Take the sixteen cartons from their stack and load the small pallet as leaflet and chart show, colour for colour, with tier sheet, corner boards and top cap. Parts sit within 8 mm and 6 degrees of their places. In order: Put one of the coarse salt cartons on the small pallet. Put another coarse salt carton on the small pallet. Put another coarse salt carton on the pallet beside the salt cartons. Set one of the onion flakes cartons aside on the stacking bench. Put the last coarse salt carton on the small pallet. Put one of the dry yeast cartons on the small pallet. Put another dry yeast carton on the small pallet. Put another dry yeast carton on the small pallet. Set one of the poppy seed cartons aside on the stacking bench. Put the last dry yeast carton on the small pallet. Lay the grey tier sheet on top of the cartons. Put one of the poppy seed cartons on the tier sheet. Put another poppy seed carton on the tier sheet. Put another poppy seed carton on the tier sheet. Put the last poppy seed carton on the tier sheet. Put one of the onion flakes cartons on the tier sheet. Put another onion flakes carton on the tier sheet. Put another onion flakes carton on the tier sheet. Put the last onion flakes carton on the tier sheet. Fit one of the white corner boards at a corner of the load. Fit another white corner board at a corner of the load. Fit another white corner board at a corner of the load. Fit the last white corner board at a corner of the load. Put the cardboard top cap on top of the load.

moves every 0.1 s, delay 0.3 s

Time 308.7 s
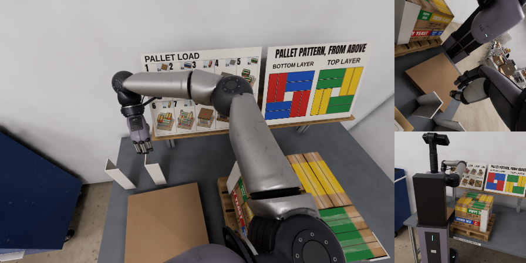C552 R461610324500600500527500404013t513527604i518553606m503552605r489553602e520557322 E477553

R495550493500499500500
R496548492
R496539493501500500500
R498524495
hold
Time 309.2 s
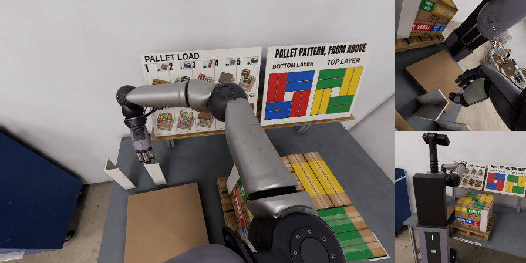C552 R459625322500600500528500404025t512521604i518558606m503558605r489559602e517563322 E477553

hold
hold
hold
R500511499500501500500
R500521499499502501500
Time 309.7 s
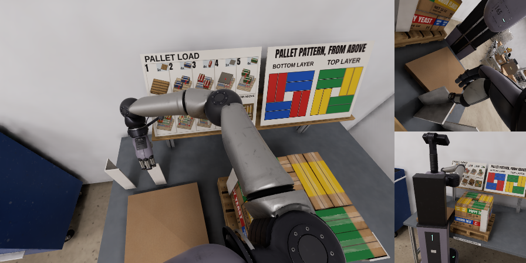C552 R459631321500600500527500404025t512521604i518558606m503558605r489559602e516566322 E477553

R500528499
R499527499e498518500
R499519499
hold
R500503499
hold
